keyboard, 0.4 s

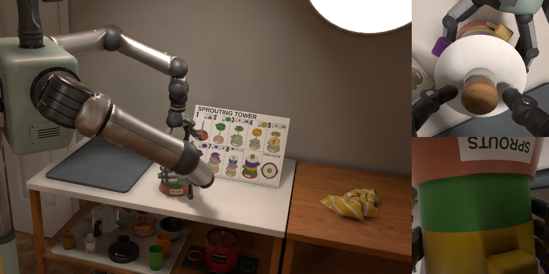R -67 851 1618, -45 34 82, -88 0 -48, 104, tips 0 -63 146, 23 57 147, 0 58 147, -23 58 147. L -72 740 1629, 0 100 1, -78 1 -63, 45, tips 0 32 145, 23 -103 129, 0 -31 146, -23 -103 129. Base. Camera 937, 2 39 92, 100 -6 0

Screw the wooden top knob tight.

R> x15 L> w1 x6 thumb 0 -5 0 middle 0 5 0
